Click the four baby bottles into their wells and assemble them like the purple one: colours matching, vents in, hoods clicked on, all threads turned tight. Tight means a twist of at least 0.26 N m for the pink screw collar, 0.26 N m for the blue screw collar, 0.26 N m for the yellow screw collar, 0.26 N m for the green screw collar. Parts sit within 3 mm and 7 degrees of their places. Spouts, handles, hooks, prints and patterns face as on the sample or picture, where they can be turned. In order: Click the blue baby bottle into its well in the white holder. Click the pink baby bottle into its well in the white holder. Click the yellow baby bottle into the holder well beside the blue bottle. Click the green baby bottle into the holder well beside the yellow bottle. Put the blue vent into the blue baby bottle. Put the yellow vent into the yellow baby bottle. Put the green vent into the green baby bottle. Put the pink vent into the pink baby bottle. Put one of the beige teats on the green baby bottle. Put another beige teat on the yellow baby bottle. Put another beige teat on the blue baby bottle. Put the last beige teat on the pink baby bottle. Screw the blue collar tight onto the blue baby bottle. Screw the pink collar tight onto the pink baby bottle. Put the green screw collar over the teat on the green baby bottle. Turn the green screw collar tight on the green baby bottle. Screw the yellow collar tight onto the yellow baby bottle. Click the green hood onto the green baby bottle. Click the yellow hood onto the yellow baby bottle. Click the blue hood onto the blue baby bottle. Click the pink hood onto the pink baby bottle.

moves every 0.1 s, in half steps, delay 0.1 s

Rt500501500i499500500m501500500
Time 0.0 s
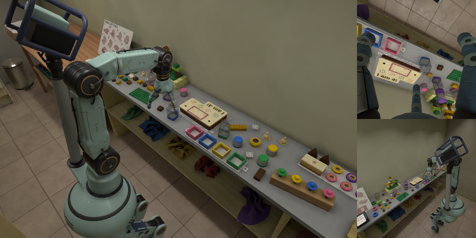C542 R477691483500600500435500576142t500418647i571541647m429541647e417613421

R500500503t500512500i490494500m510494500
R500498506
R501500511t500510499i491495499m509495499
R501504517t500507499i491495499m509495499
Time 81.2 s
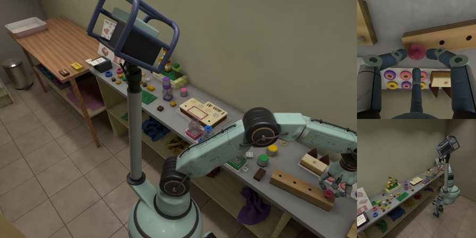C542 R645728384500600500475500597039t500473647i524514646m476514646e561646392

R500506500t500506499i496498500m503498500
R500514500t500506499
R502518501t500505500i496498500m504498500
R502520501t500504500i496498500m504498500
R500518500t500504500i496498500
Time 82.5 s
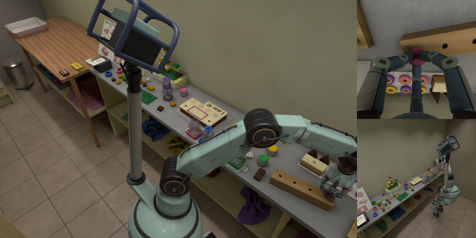C542 R646733384500600500475500597016t500485647i514508647m486509647e562647392

R500486500i488493493m511493494
R500466500
R498444499
R497426500m511494494
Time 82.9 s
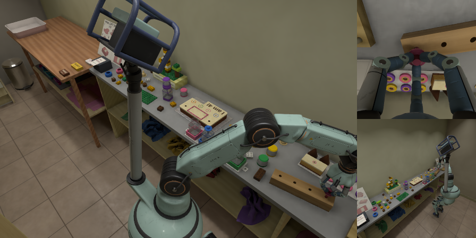C542 R646730384500600500475500597014t500486646i513507646m486508646e562646392

R495416503
R489416509
R469432527
R445450545
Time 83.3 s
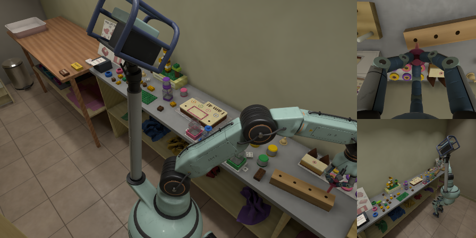C542 R644713385500600500475500597014t500486646i513507646m486508646e558642393

R427468558
R420484563
R417490566
R417492566
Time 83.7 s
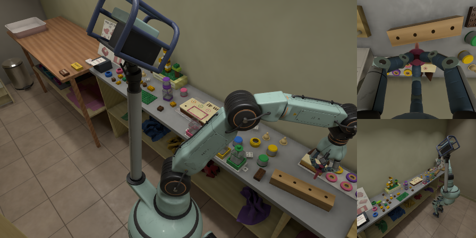C542 R630705397500600500475500597014t500486646i513507646m486508646e544630398

R419492565
R417492566
R417492566
R419492565
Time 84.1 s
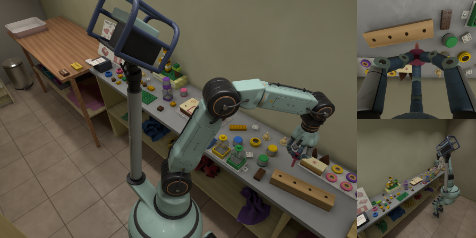C542 R612703412500600500475500597014t500486646i513507646m486508646e527621403

R419492565
R419490565
R419490565
R420492566
